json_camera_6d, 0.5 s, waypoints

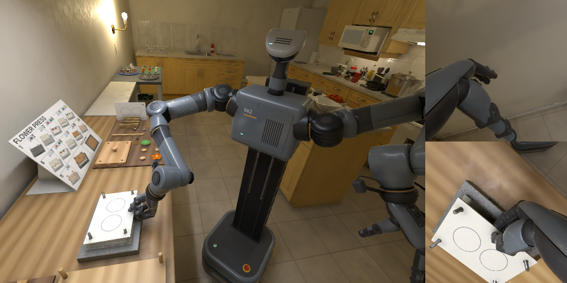R -298 245 709, -93 35 6, 30 70 65, 0, tips 21 55 117, 25 67 126, 6 66 125, -13 40 66. L 409 263 458, -8 84 53, -42 -51 75, 96, tips 17 13 122, 29 -106 123, 6 -107 125, -18 -107 121. Camera 1548, 8 -85 -53
{"right": {"position": [-0.298, 0.245, 0.709], "rotation": [-0.192, -0.624, 0.758, 0.303, 0.697, 0.650], "gripper": 0.000, "thumb": [0.021, 0.055, 0.117], "index": [0.025, 0.067, 0.126], "middle": [0.006, 0.066, 0.125], "ring": [-0.013, 0.040, 0.066]}, "left": {"position": [0.409, 0.263, 0.458], "rotation": [-0.905, 0.167, -0.391, -0.419, -0.514, 0.749], "gripper": 0.096, "thumb": [0.017, 0.013, 0.122], "index": [0.029, -0.106, 0.123], "middle": [0.006, -0.107, 0.125], "ring": [-0.018, -0.107, 0.121]}}

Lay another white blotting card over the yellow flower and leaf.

{"right": {"position": [-0.299, 0.249, 0.712], "rotation": [-0.197, -0.621, 0.759, 0.350, 0.678, 0.646], "gripper": 0.000, "thumb": [0.023, 0.070, 0.108], "index": [0.024, 0.052, 0.122], "middle": [0.006, 0.056, 0.121], "ring": [-0.013, 0.040, 0.066]}, "left": {"position": [0.409, 0.263, 0.458], "rotation": [-0.905, 0.167, -0.392, -0.419, -0.513, 0.749], "gripper": 0.096, "thumb": [0.017, 0.013, 0.122], "index": [0.029, -0.106, 0.123], "middle": [0.006, -0.107, 0.125], "ring": [-0.018, -0.107, 0.121]}}
